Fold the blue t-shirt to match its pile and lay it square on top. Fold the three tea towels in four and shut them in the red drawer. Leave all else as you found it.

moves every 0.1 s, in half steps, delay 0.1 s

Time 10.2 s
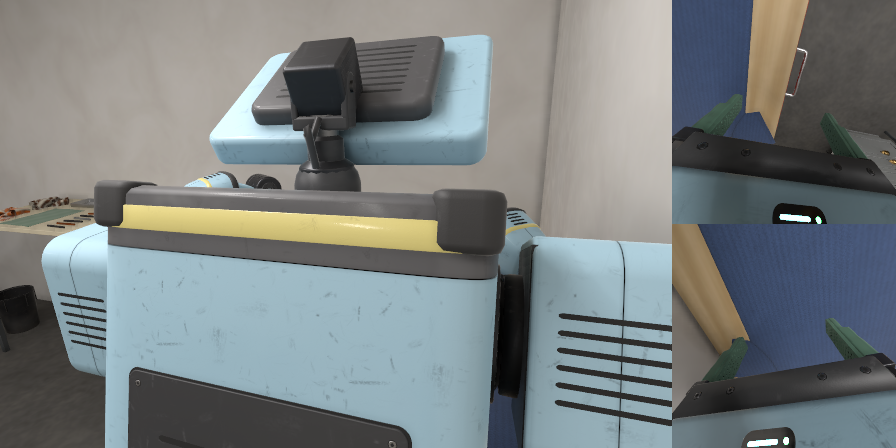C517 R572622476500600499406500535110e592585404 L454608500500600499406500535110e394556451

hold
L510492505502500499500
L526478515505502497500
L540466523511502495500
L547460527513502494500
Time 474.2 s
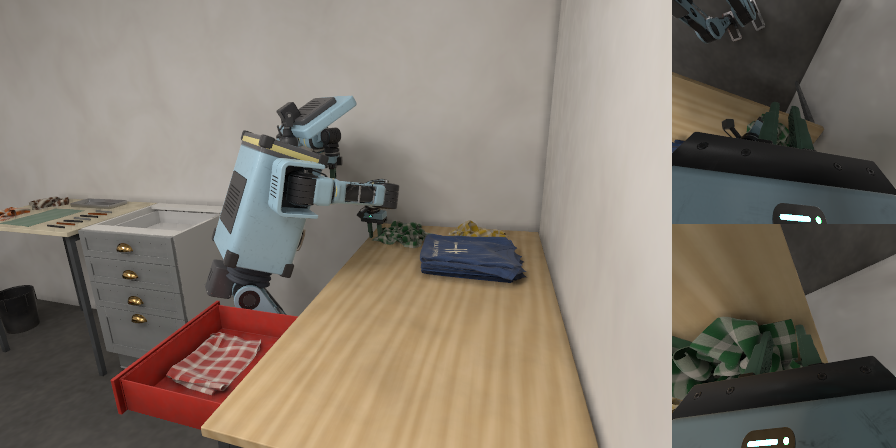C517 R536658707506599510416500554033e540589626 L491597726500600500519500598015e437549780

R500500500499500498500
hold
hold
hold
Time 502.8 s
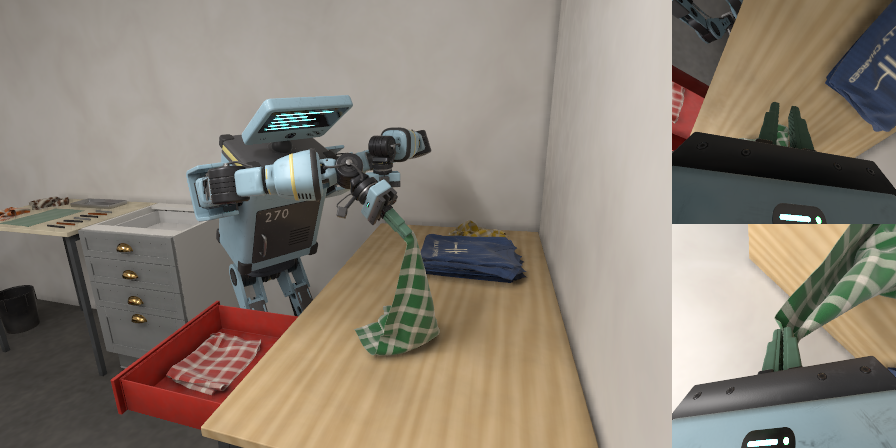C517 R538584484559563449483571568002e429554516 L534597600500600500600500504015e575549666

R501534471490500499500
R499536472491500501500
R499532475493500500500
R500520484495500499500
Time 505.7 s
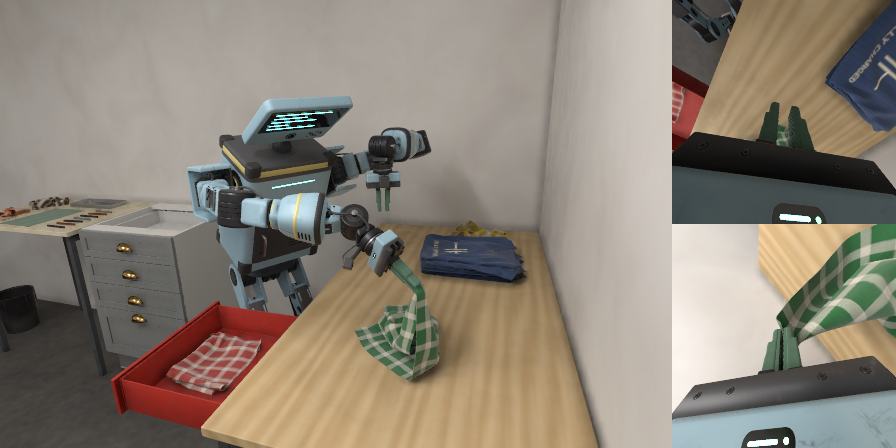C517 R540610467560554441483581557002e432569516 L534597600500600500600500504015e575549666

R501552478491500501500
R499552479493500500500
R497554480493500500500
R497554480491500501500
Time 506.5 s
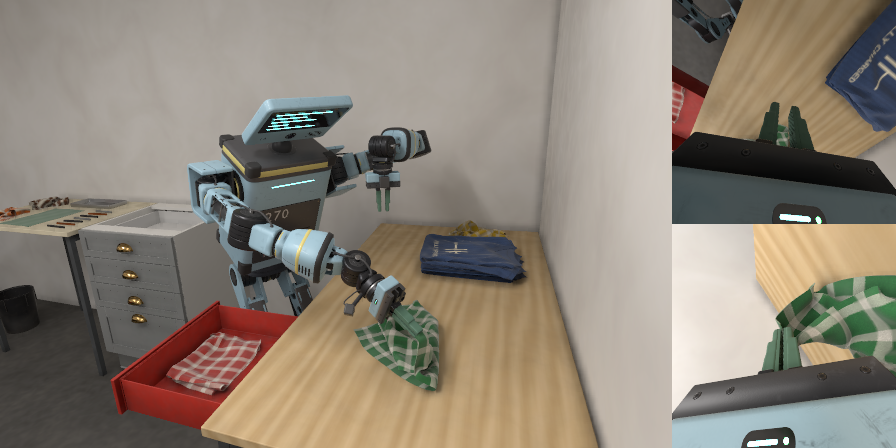C517 R539633459560548436481586547002e437583519 L534597600500600500600500504015e575549666

R498510497
hold
hold
R499498503500500500531 L504508495500500500518
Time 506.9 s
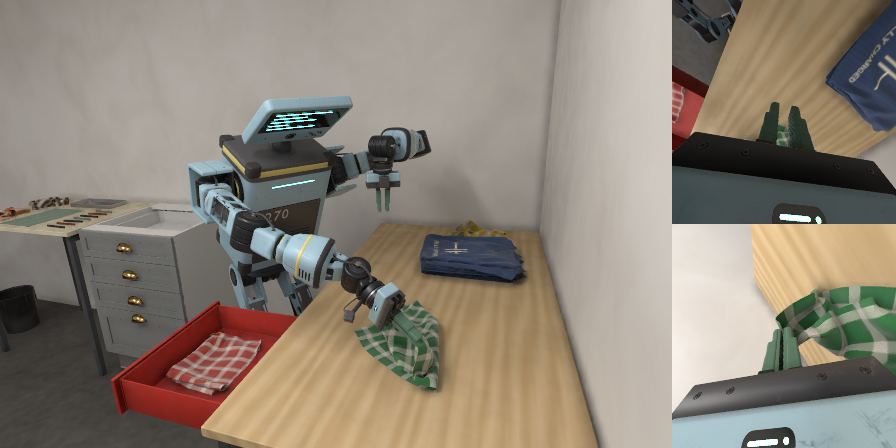C517 R539635459560548435481587546002e438585520 L534597600500600500600500504015e575549666

R498492504 L507516489497500499500
R493488504 L505520485
R490488506 L505522485497500499500
R489490509501500502500 L504522484
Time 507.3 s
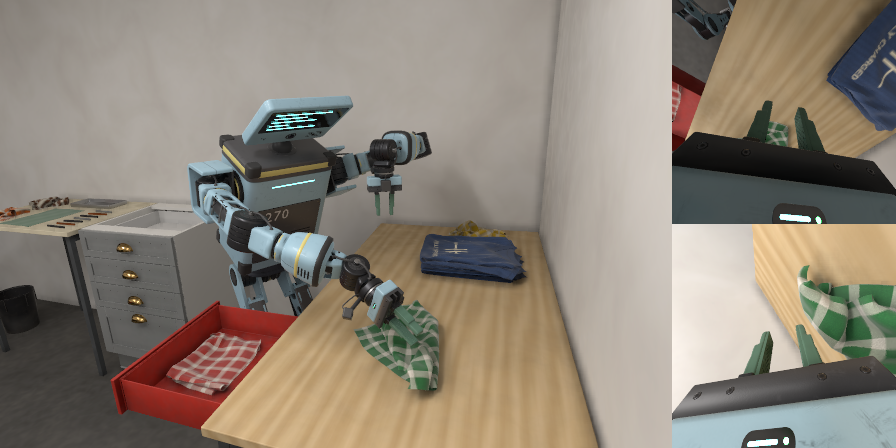C517 R538634460560548435481587546033e436584519 L536600598500600499600500504033e576551665

R488490512 L505522481496500500500
R487488513502500503500 L504524479496500500500
R485488514504502502500 L501526478496498500500
R483486518505502501500 L500526477495500499500
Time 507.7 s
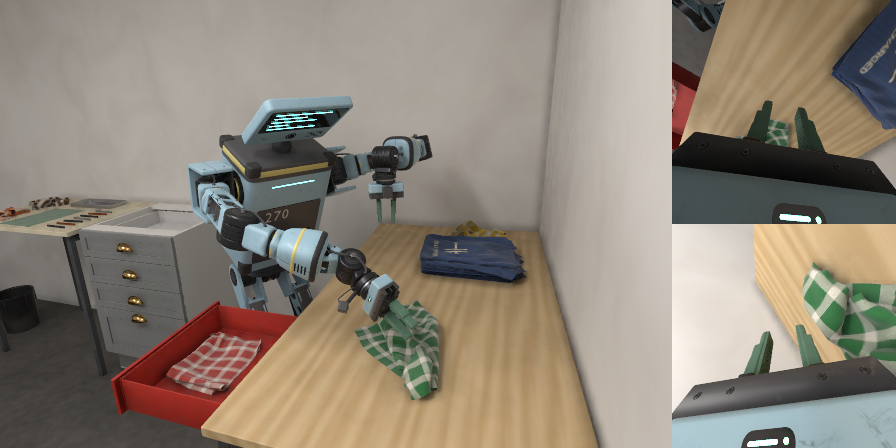C517 R535631462559549436479586547033e432581517 L536606593500600496600500504033e576553662

R479486522511500503500 L499528472495500499500
R473484528518500506500 L497530469493500500500
R469482533523500507500 L495532465491500501500
R464480541527498507500 L494534464492500498500e500506477
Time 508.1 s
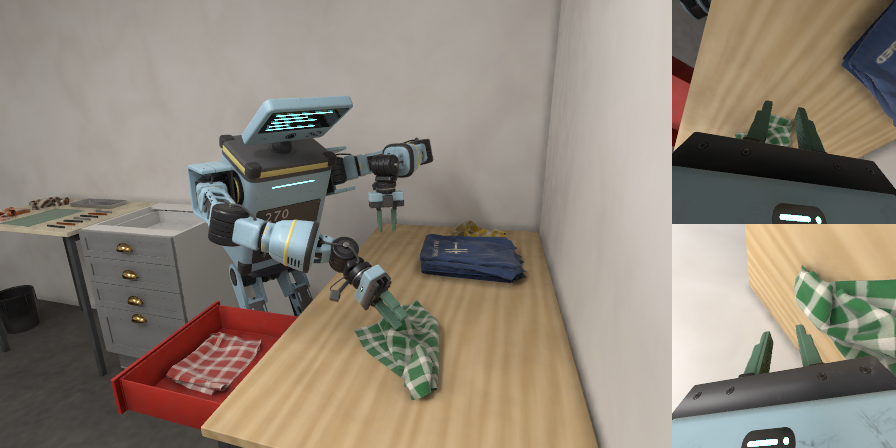C517 R529627469556559442477578558033e424575512 L536613586500600490600500504033e576557657

R462480545530498507500 L495536461492500498500
R461482547532498511500 L494536459490500499500
R464486548534498510500e466470490 L495536461491500501500
R467488546531498509500e474474492 L495532461493500500500
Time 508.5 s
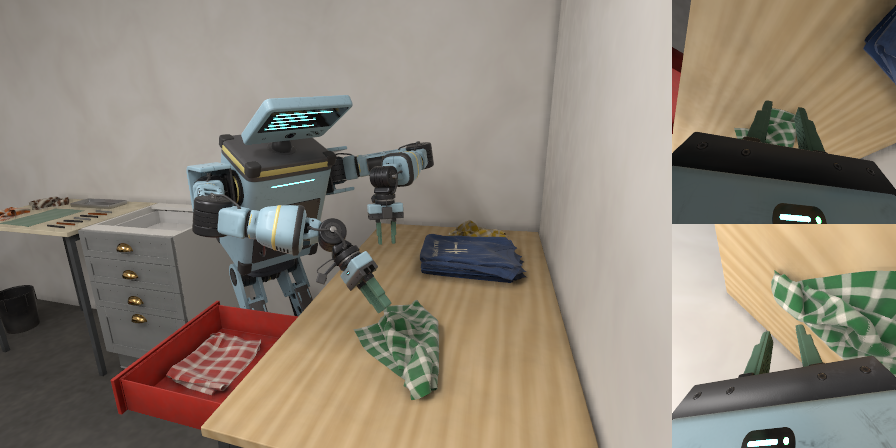C517 R520623479553574459472561574033e416568510 L534621577501599484600500504033e576560651

R471492544528498511500 L496532463493500500500
R476494541523498511500 L495530465493500500500
R481500538521498511500 L496530467493500500500
R482506537518498510500 L497530469495500499500
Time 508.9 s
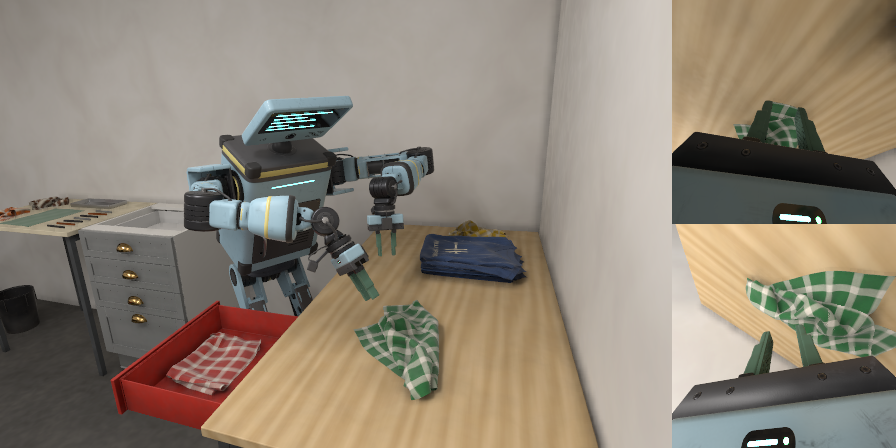C517 R515622488547584474466544583033e412566509 L533628569501598479600500504033e575564645

R484510535518500510500 L497528469496500500500
R484516535518502510500 L496526470496500500500
R484520535517502508500 L497526472495500499500e493508476
R486524534517500508500 L498526471495500499500
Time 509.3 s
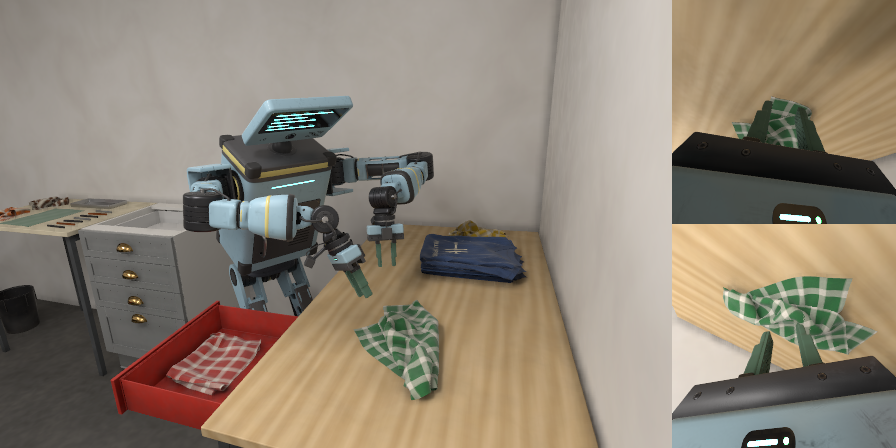C517 R511625496541590485464531588033e412567509 L532635562501597476600500504033e574567639

R488526533517500508500 L497526472496502500500
R489532535514502508500e503508501 L497526472496502500500
R490534534514502508500e505508501 L497524472
R492538533514502508500 L499524472497500499500
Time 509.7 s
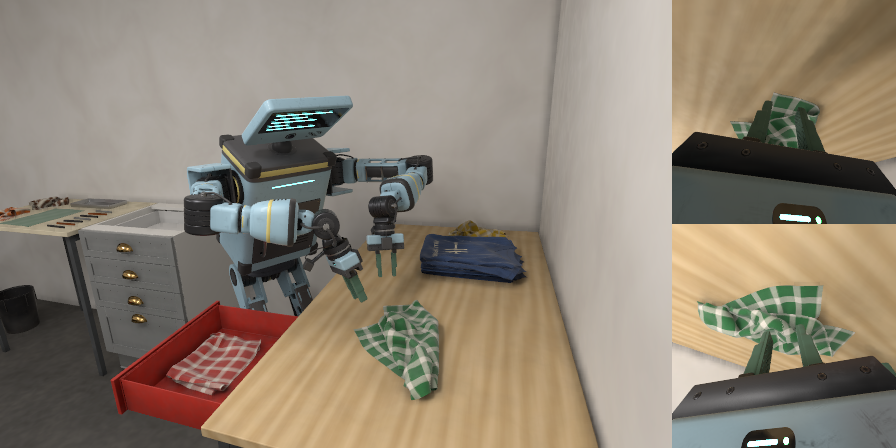C517 R508631504535594496464518591033e413569509 L532640556501596473600500503033e572570634

R492544533514504508500 L498526473497500499500
R494546532513504506500 L498522473496502500500
R495548531513504506500 L499522475
R497554530513504506500 L500522477
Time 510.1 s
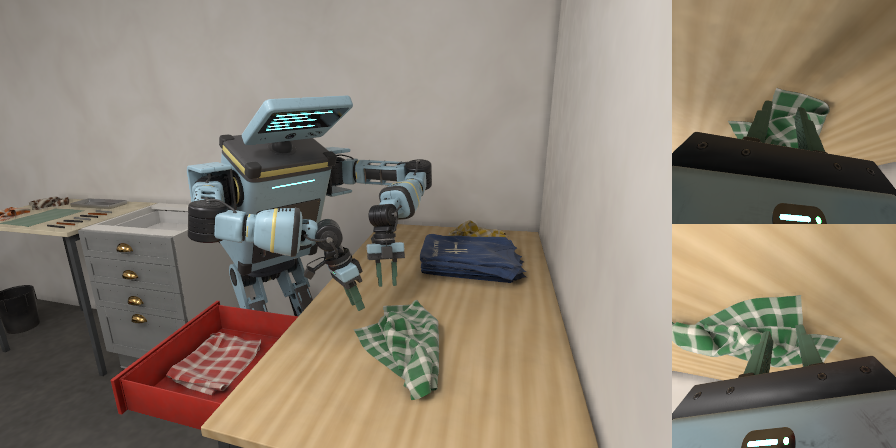C517 R507641511530595504466506594033e415574509 L531646550500596471600500502033e570573630

R501552528512504504500 L498520478497500499500
R502532518 L498512485
R500508504503502501500
R498500501
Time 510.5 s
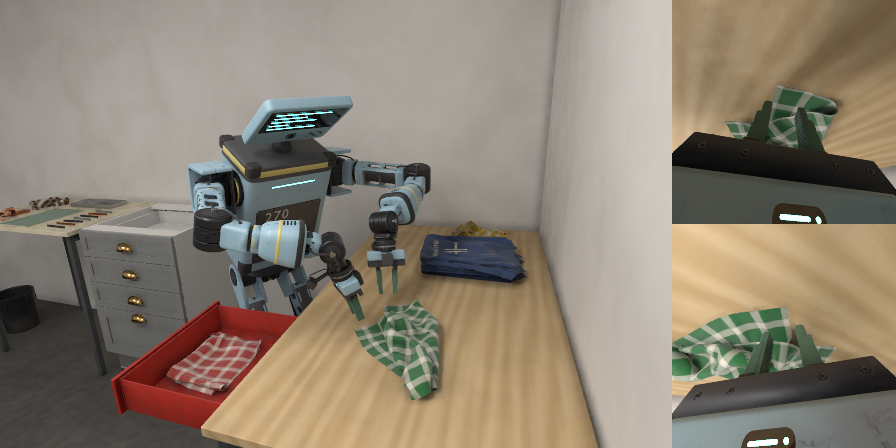C517 R507648515528596509468500595033e416579510 L531648547501595470600500502033e569575628

hold
hold
hold
R504508495498502501500e508496502 L499510494503508501500
R506518491498504504500 L498518489504516500500
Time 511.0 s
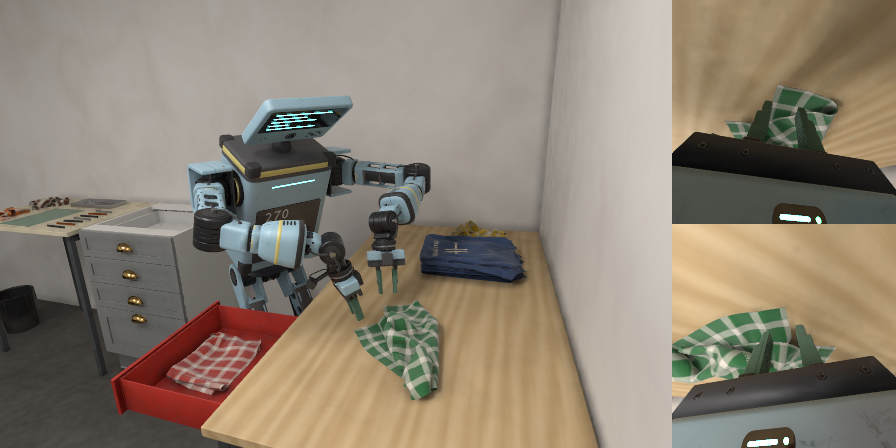C517 R507649515528596510468500595033e416579510 L531648547501595470600500502033e569575628

R506520494498504504500 L498522489504516500500
R504520495499504503500 L498520492504512500500
R501518497 L498518497
R500516500 L499516498500502500500
